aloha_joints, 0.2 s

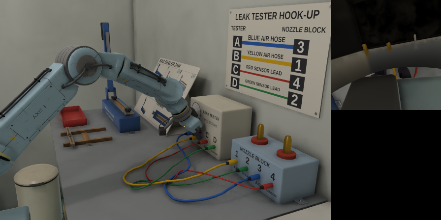R joints -20 44 -4 74 -23 36 19, 751 185 49, 54 0 -84, -1 -100 0, 18. Torso joints 353. Base. Camera 251 -716 432, 38 89 -27, 92 -39 0
[-0.341, 0.773, -0.061, 1.286, -0.408, 0.634, 0.327, 0.25, 0.353, 0.000, 0.000, 0.000]

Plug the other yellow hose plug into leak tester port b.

[-0.341, 0.774, -0.061, 1.287, -0.407, 0.629, 0.328, 0.39, 0.353, 0.000, 0.000, 0.000]
